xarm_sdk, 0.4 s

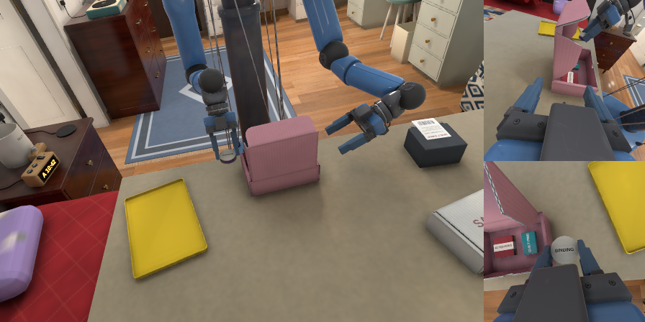R 510 -144 120, 54 2 -84, 6 -100 1, 51. L 563 178 142, 6 -91 -42, -100 -7 2, 82. Base. Camera 1227 -103 716, -75 0 -66, 12 98 -14
right.set_servo_cartesian([509.6, -144.3, 120.5, 179.2, -32.4, 3.9])
right.set_gripper_position(457)
left.set_servo_cartesian([563.4, 177.8, 142.3, 177.8, -65.3, -83.9])
left.set_gripper_position(743)
base.move(0.0, 0.0, 0.0)

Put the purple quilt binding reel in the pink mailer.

right.set_servo_cartesian([497.0, -46.3, 121.9, 179.4, -32.2, 3.9])
right.set_gripper_position(416)
left.set_servo_cartesian([563.6, 177.9, 142.1, 177.8, -65.3, -83.9])
base.move(0.1, 0.0, 0.0)
